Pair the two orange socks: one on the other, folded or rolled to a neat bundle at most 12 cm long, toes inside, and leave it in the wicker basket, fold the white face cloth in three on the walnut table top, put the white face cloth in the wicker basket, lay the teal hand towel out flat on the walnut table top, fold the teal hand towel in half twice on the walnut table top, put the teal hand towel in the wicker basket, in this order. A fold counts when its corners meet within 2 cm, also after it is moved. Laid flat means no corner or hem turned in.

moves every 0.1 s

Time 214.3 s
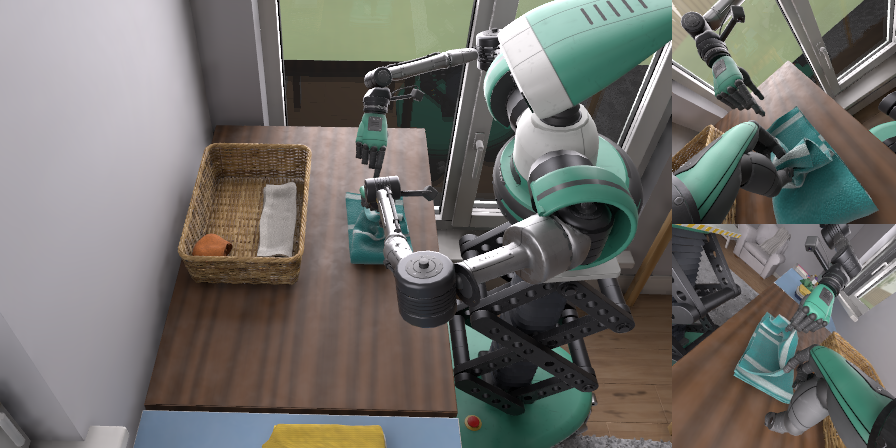C547 R523768548496599487493487401043t515507625i515587625m506543575r490540566l479539560e601721611 L527770506500600500498500400000t514462623i517446624m506455562r490457556l478458551e536702400

R502506470499494497500
R501508474499495498500t500499500
R500512484
R500516493500499499500
R500518499
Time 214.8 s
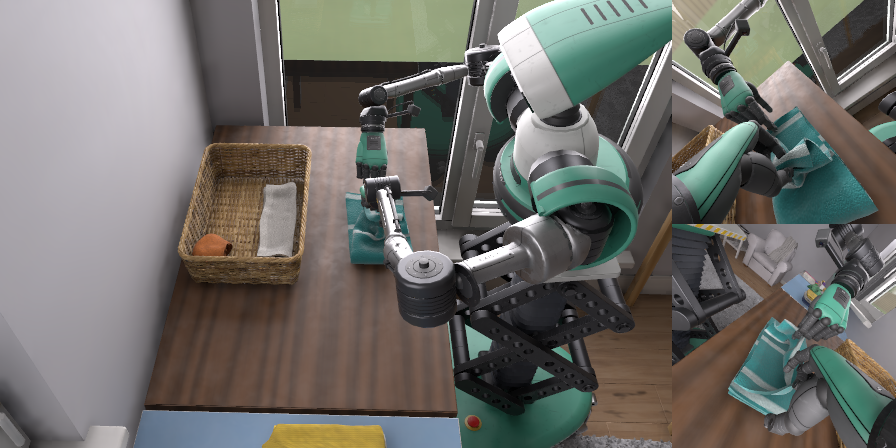C547 R524775538500599487499487401044t515506625i515587625m506543575r490540566l479539560e595730607 L527770506500600500498500400000t514462623i517446624m506455562r490457556l478458551e536702400

R499518500
R497516500 L500501501
R494512501 L500502503
R490506502 L500503506501500500500
R487502502 L500504509
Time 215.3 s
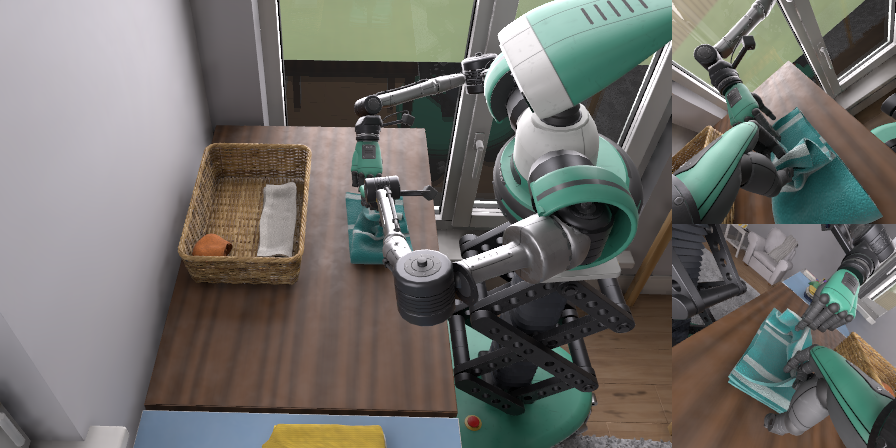C547 R521781539500599487499487401044t515506625i515587625m506543575r490540566l479539560e593734604 L527771508500600501499501400000t514462623i517446624m506455562r490457556l478458551e535702401

R486500503 L499504510501499500500
R486500504 L499505510
R487499507 L500505510501500500500
R488499508 L500505511
R489500509 L499504512501500500500
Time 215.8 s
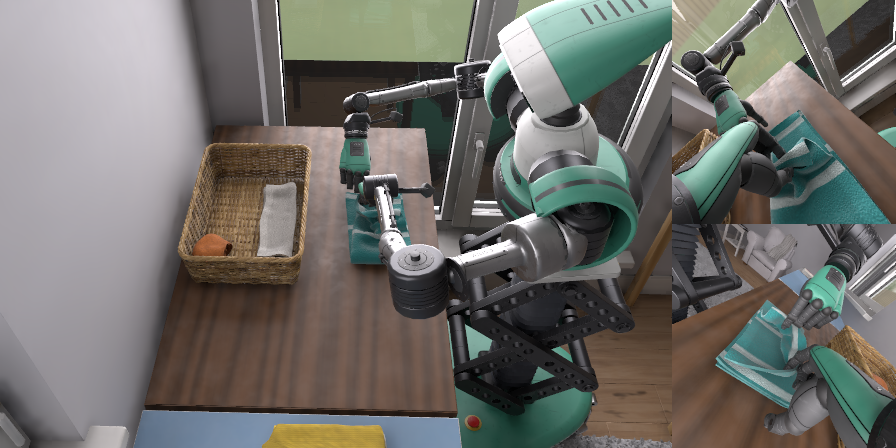C547 R513781542500599487499487401044t515506625i515587625m506543575r490540566l479539560e588737601 L527773514501600502499502400000t514462623i517446624m506455562r490457556l478458551e533705406

R489500510 L499504512
R490500511 L499505511
R491500511 L500505511501500501500
R492500511 L500504511
R494499511 L500503510e498500511
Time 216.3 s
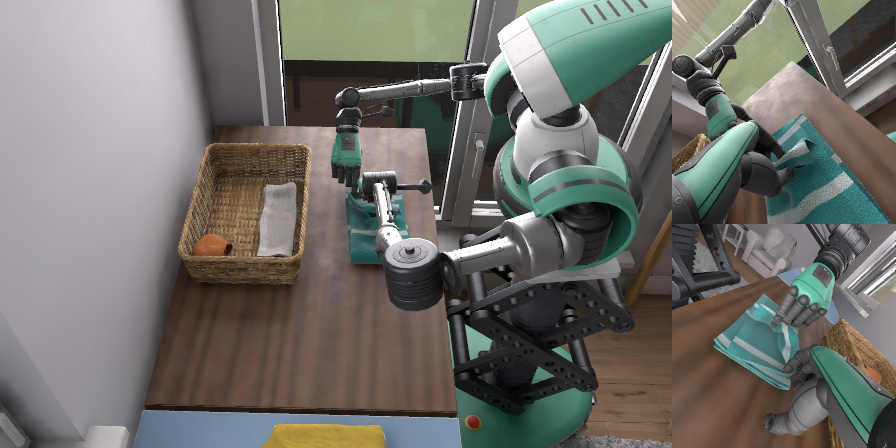C547 R508781548500599487499487401044t515506625i515587625m506543575r490540566l479539560e585738600 L526776520500600503499503400000t514462623i517446624m506455562r490457556l478458551e532707412

R496499509 L499502508
R497500506 L499502506
R499500503
hold
hold
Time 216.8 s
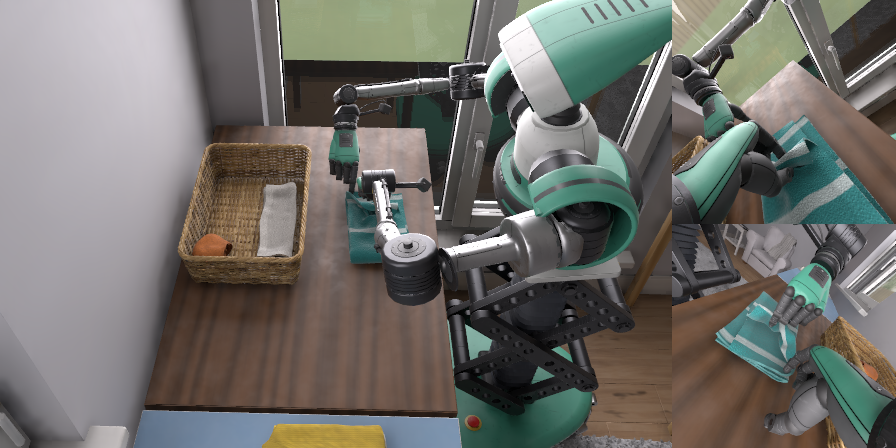C547 R507781550500599487499487401044t515506625i515587625m506543575r490540566l479539560e584737600 L526777522500600503499503400000t514462623i517446624m506455562r490457556l478458551e531707415

hold
R504499501
R510499501
R517498502499500501500
R522498502
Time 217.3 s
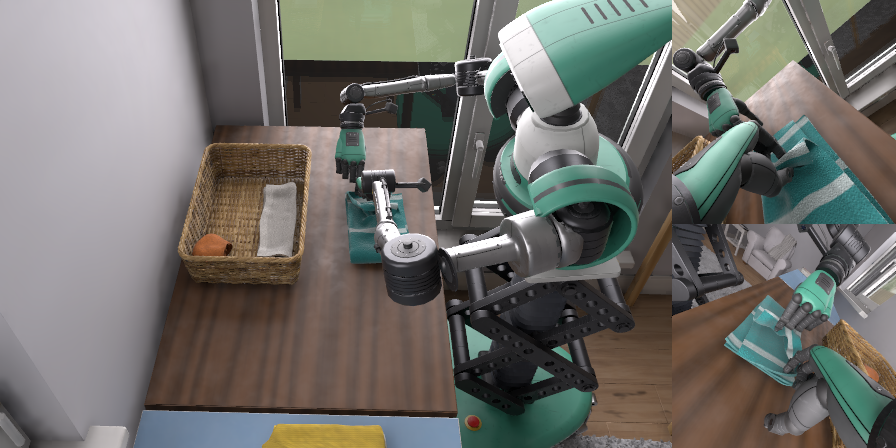C547 R512781551499599486499486401044t515506625i515587625m506543575r490540566l479539560e588735602 L526777522500600503499503400000t514462623i517446624m506455562r490457556l478458551e531707415

R525499502
R526500501
R524501500e519481512
R522503500e516481510
R518504500e512485507
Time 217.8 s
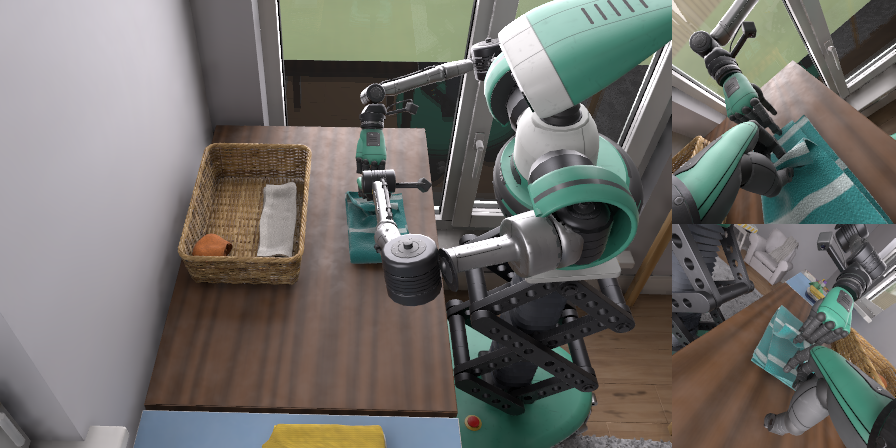C547 R525782551499599486499486401044t515506625i515587625m506543575r490540566l479539560e599726609 L526777522500600503499503400000t514462623i517446624m506455562r490457556l478458551e531707415

R514504499
R512504499
R512502499
R512501498
R512500498
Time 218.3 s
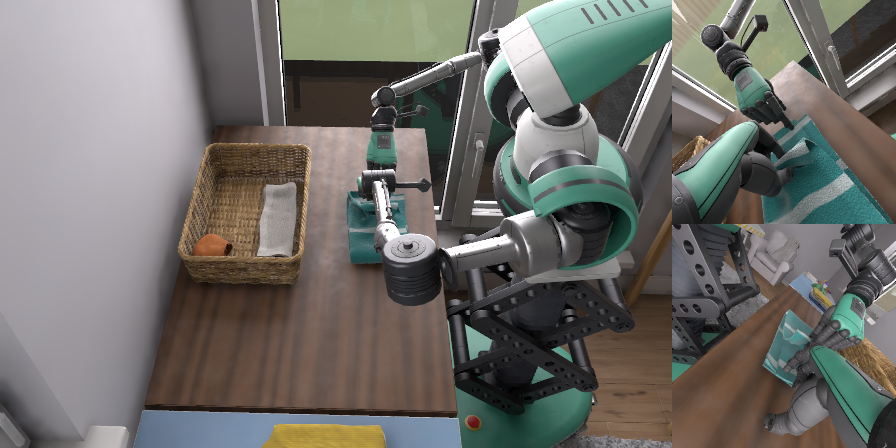C547 R532783551499599486499486401044t515506625i515587625m506543575r490540566l479539560e603720611 L526777522500600503499503400000t514462623i517446624m506455562r490457556l478458551e531707415

R510500498
R507500498
hold
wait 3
Ri499501501
hold
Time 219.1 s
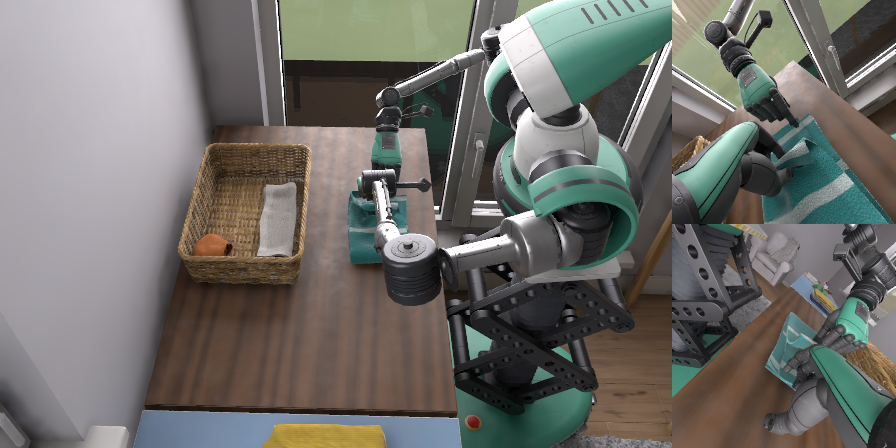C547 R534783550499599486499486401044t515506625i515587625m506543575r490540566l479539560e605718612 L526777522500600503499503400000t514462623i517446624m506455562r490457556l478458551e531707415

hold
hold
hold
Ri501499499
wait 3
R500499499t500503500i500494500
R501499497500501499500
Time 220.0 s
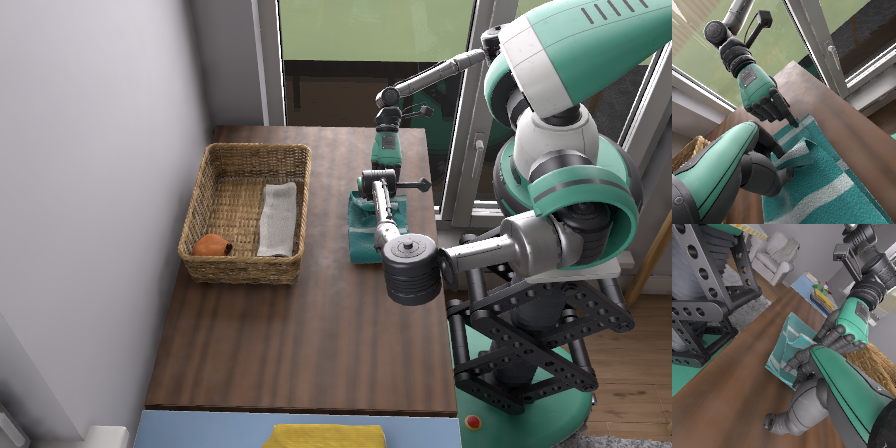C547 R534783550499599486499486401043t515506625i515586625m506543575r490540566l479539560e605718612 L526777522500600503499503400000t514462623i517446624m506455562r490457556l478458551e531707415

R501499497t500503500i500494500
R500499497t500503500i500495500
R500499497499500500500t500503500i500495500
R500500497t500503500i500495500
R500500497499500500500t500503500i500495500
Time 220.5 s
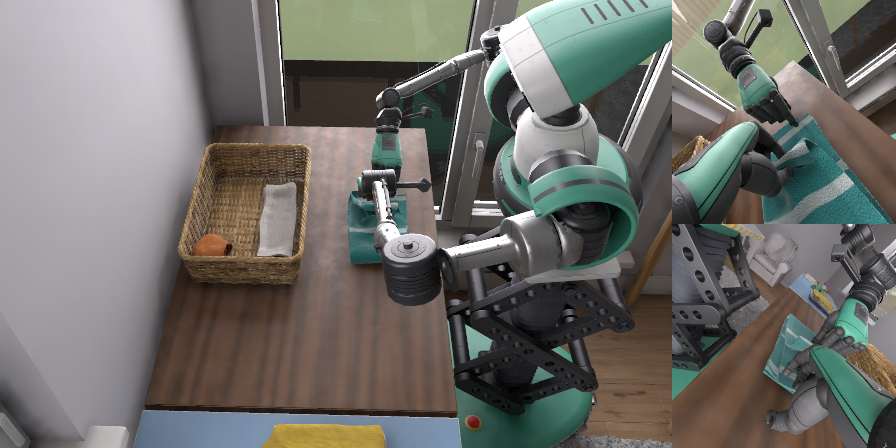C547 R534783548500599485498485401035t515511625i515578625m506543575r490540566l479539560e605719611 L526777522500600503499503400000t514462623i517446624m506455562r490457556l478458551e531707415

R500500497499500500500t500504500i500495500
R500499496498500500500t500504500i500495500
R500499496t500504500i500496500
R500500497498500500500t500505500i500495500e499500500
R500500497498500500500t500505500i500496500
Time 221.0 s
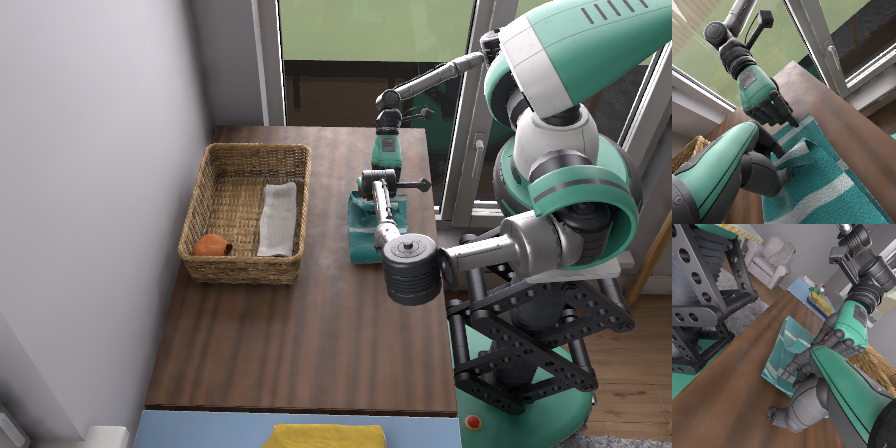C547 R534783546500598482498482402026t515516625i515572625m506543575r490540566l479539560e605720611 L526777522500600503499503400000t514462623i517446624m506455562r490457556l478458551e531707415

R500500497497500501500t500505500i500496500
R500500497497500501500t500505500i500495500
R500500498497500500500t500505500i500496500
R500499497496500500500t500505500i500496500
R500499497495500500500t500505500i500495500
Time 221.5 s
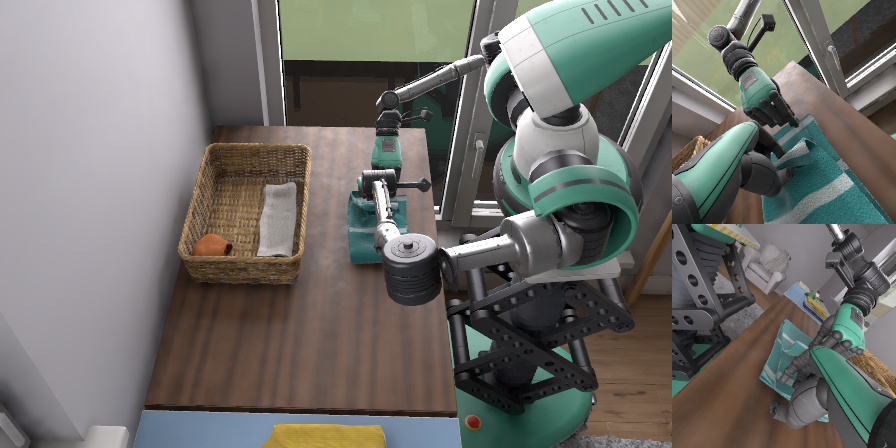C547 R534783545500597476498476403016t515524625i516565625m506543575r490540566l479539560e606722610 L526777522500600503499503400000t514462623i517446624m506455562r490457556l478458551e531707415

R500500497494500500500t500506500
R500500498495500500500t500506500i500495500
R500500498495500500500t500506500i500495500
R500500497495500500500t500505500i500495500
R500499497495500500500t500506500i501495500
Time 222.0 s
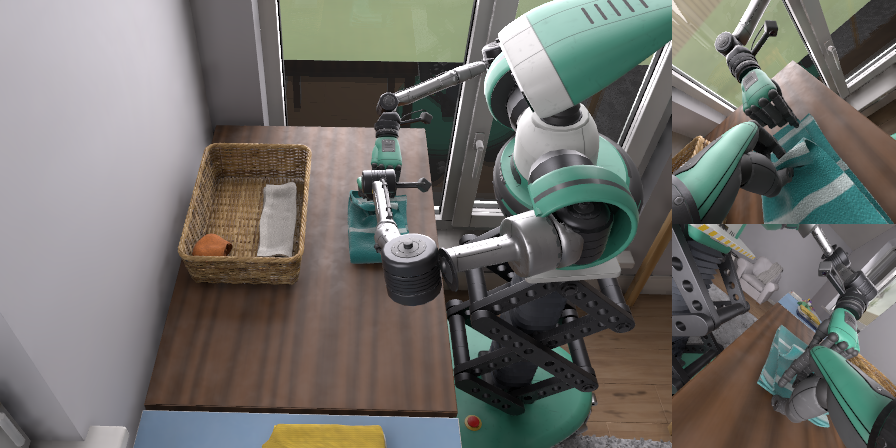C547 R534783543500594467498467406004t515532625i516558626m506543575r490540566l479539560e607726609 L526777522500600503499503400000t514462623i517446624m506455562r490457556l478458551e531707415

Rt500506500i501495500
Rt500506500i501495500
Rt500506500i501495500
Rt500506499i501494499
Rt500508499i501494498
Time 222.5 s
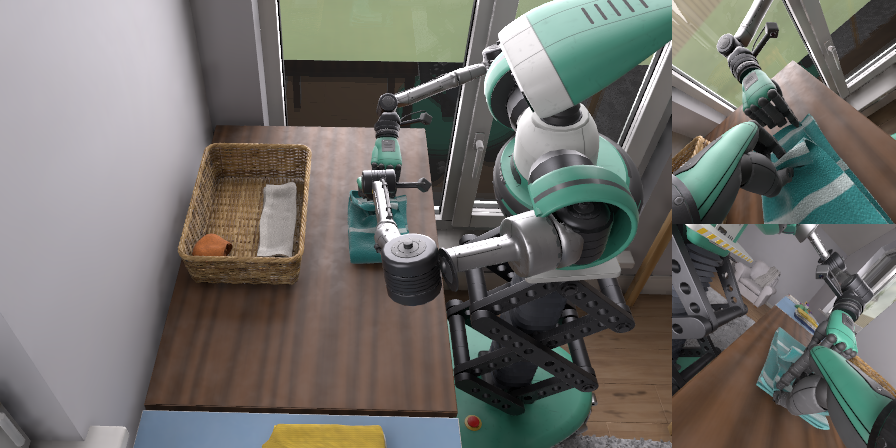C547 R534782543500594465498465406000t515538625i517554626m506543575r490540566l479539560e607727608 L526777522500600503499503400000t514462623i517446624m506455562r490457556l478458551e531707415

Rt500508499i501493498
Rt500506498i500495498
Rt501511496i501489496m500500498r500501499l500501498
Rt501517494i502483494m500500497r500500497l501500497
R500498500t502521493i503483493m500500497
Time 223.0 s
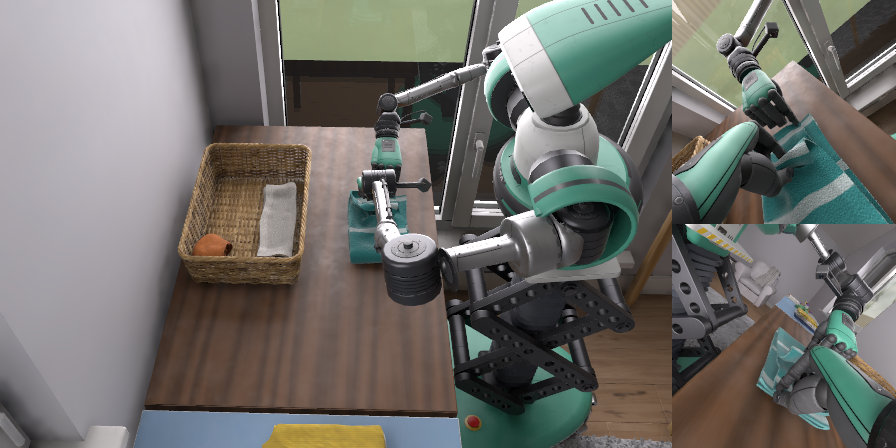C547 R534782543500594465498465406000t515537626i517551625m506544573r490540565l479539558e607727608 L526777522500600503499503400000t514462623i517446624m506455562r490457556l478458551e531707415

R501496501m500500497r500500497l501500497
R502494501m500500497r500500497
R504492501m500500497l501500497
R507494501m500500497r500500497l500500498
R510497501m500500497l500500498
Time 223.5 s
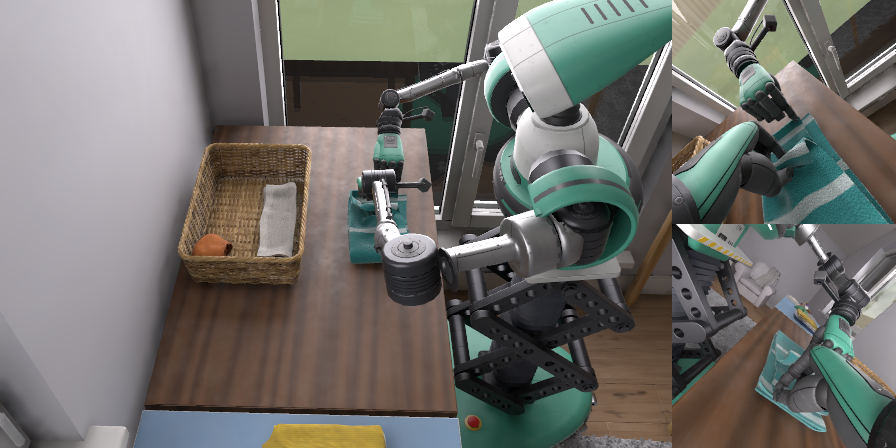C547 R535779543500594465498465406000t516539626i518552626m506544569r490540560l479539554e609725609 L526777522500600503499503400000t514462623i517446624m506455562r490457556l478458551e531707415

R511500501m500500497r500501497l500501498e510495501
R511502501m500500497l500501498e509497500
R508503500m500500497r500501498e507500499
R505503500l500501499e504501499
R502502500m500501498r499501499l500501499e501500500
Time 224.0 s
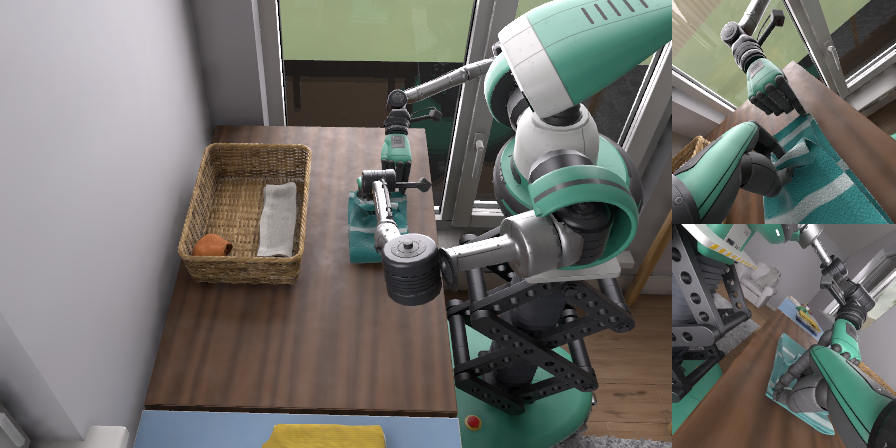C547 R540780544500594465498465406000t516539626i518552626m506544564r490541557l479540552e613724609 L526777522500600503499503400000t514462623i517446624m506455562r490457556l478458551e531707415

hold
Rr500501499l500501499
Rr500502499
Rt501519493r500501499
Rt500510496i500492497m500500502r500500502l500499501
Rt500492499i498512501m500499507r500499503l500499503
Rt499481499i497522501m500499507r500498508l501497506
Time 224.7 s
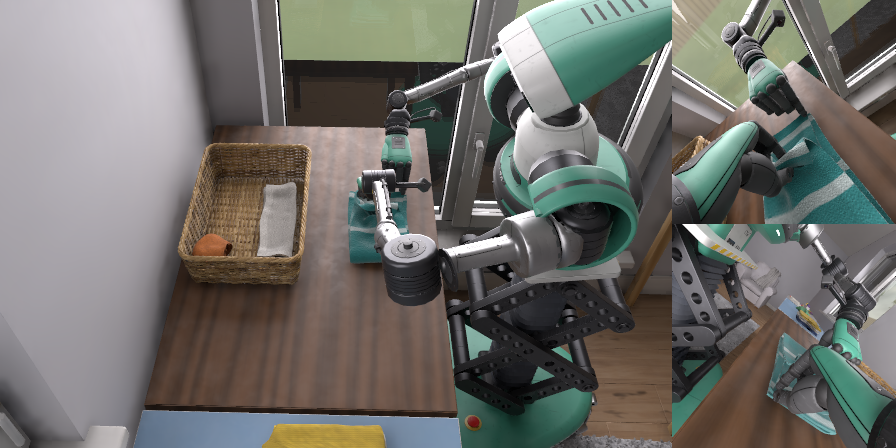C547 R540781544500594465498465406000t515538625i517553626m506544565r490542558l478541552e613724609 L526777522500600503499503400000t514462623i517446624m506455562r490457556l478458551e531707415

Rt500476499i498525499m500500506r500499505l501498507
Rt500482499m500501504
Rt500492500i500507499m500500502r500500502
Rt500499500m500499503r500500502l500500502
Rr500500502l500500501
